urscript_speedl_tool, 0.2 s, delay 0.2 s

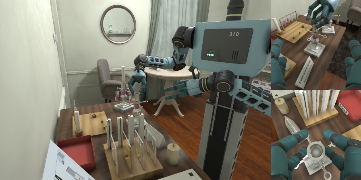R 9 308 862, -11 67 -73, -99 -2 13, 25, tips 19 -20 131, 19 20 131, -19 22 132, -19 -22 132. L 182 252 730, -71 37 60, 65 0 76, 112, tips 19 66 131, 19 -66 131, -19 -66 131, -19 66 131. Base. Camera 1306, 0 32 95, 100 0 0

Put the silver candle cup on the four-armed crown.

speedl(in_tool([0.001, 0.000, 0.001, 0.00, 0.00, 0.00]), a=5) # right
rq_move(154) # right
set_thumb([0.000, 0.000, 0.000]) # right
set_index([0.000, 0.000, 0.000]) # right
set_middle([0.000, 0.022, 0.004]) # right
set_ring([0.000, -0.020, 0.004]) # right
speedl(in_tool([-0.001, -0.002, -0.001, 0.00, 0.00, 0.00]), a=5) # left
rq_move(0) # left
set_thumb([0.000, 0.000, 0.000]) # left
set_index([0.000, 0.000, 0.000]) # left
set_middle([0.000, 0.000, 0.000]) # left
set_ring([0.000, 0.000, 0.000]) # left
set_base([0.000, 0.000, 0.00])
